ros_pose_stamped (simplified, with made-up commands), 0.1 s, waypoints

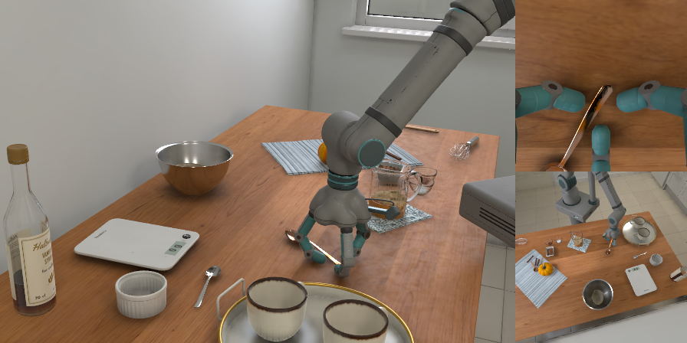R 147 518 -1, 0 1 -100, -26 96 1, 40, tips 0 -30 161, 26 15 161, -26 15 161. Camera -813 1119 636, 85 -37 -36, -39 -92 3
pose: {position: {x: 0.1474, y: 0.5177, z: -0.0014}, orientation: {x: 0.133, y: -0.991, z: -0.003, w: 0.000}}
gripper: {position: 0.0397}
thumb: {thumb_x: 0.0000, thumb_y: -0.0300, thumb_z: 0.1607}
index: {index_x: 0.0255, index_y: 0.0145, index_z: 0.1608}
middle: {middle_x: -0.0257, middle_y: 0.0147, middle_z: 0.1608}

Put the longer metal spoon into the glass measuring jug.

pose: {position: {x: 0.1472, y: 0.5172, z: -0.0018}, orientation: {x: 0.133, y: -0.991, z: -0.003, w: 0.000}}
gripper: {position: 0.0303}
thumb: {thumb_x: 0.0000, thumb_y: -0.0249, thumb_z: 0.1607}
index: {index_x: 0.0215, index_y: 0.0125, index_z: 0.1608}
middle: {middle_x: -0.0217, middle_y: 0.0127, middle_z: 0.1608}
